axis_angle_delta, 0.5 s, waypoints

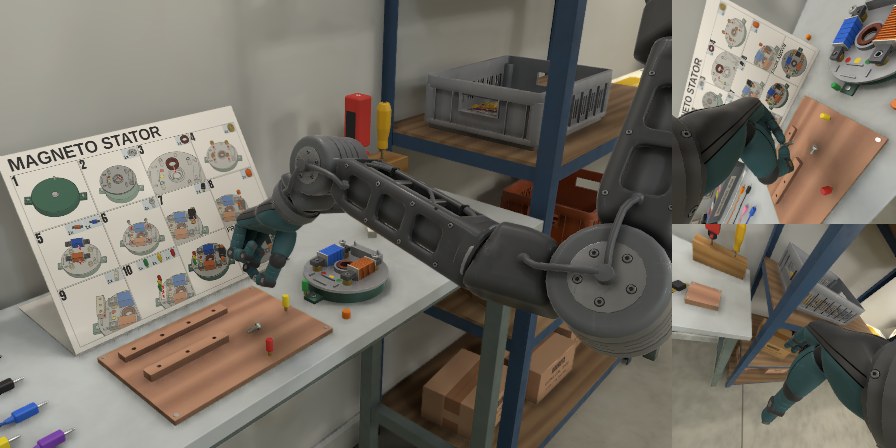R 384 -29 169, 0 0 -100, 100 1 0, 96, tips 15 -12 123, 21 106 124, 4 106 125, -13 107 122. L 283 678 85, -16 38 -91, -96 -28 5, 1, tips 17 -34 106, 19 -56 107, 6 -44 71, -10 -40 63. Base. Camera -501 780 529, 88 -25 -41, -27 -96 1

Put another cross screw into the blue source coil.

right position: 0.0 0.0 0.0
left position: 8.5 -7.9 0.0; rotation: 0.80 0.18 0.57 21.0; gripper: 0.0; thumb: 0.0 0.0 0.0; index: 0.0 0.1 0.0; middle: 0.0 0.0 0.1; ring: 0.0 0.0 0.0
